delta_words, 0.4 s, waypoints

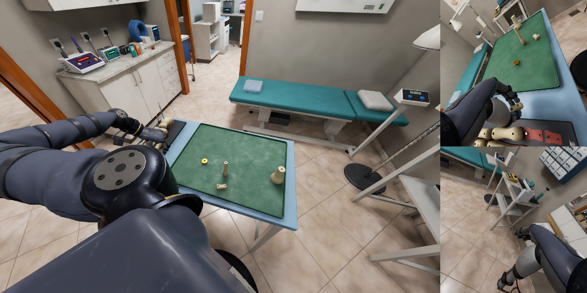R 570 307 -248, 0 100 0, 87 0 49, 96, tips 15 -12 123, 21 106 124, 4 106 125, -13 107 122, -28 104 102. L -277 526 448, -1 100 1, -99 -1 -17, 13, tips 15 -31 124, 24 -59 125, 7 -59 125, -10 -41 59, -20 -39 55. Base. Head 51 48. Camera 591, 0 74 67, 100 0 0

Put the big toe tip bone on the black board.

R right 0 tipaway 0t500500500 L left 52 up 3 near 37 cw 25 tipleft 1 close 13t501491498i499504499m500503498r500500500l501500500 B500500500 E500500
